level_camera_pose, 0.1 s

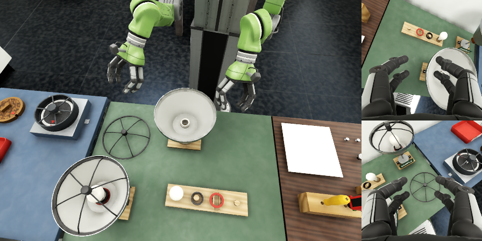R -221 550 452, -42 74 -52, -78 0 63, 57, tips 18 -37 146, 18 36 147, -18 36 147, -18 -36 147. L 171 577 379, -17 82 -55, -96 -26 -9, 56, tips 18 36 146, 18 -36 146, -18 -36 147, -18 36 147. Base. Camera 890, -1 88 48, 100 2 0
R445637363458574448422500563057t500500500i500500500m500500500r500500500 L543644345483582445404474491056t500500500i500500500m500500500r500500500 B500500500

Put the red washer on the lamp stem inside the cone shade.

R445637363458574448423500563058t500499500 L547644336489581443401489504056r500500499
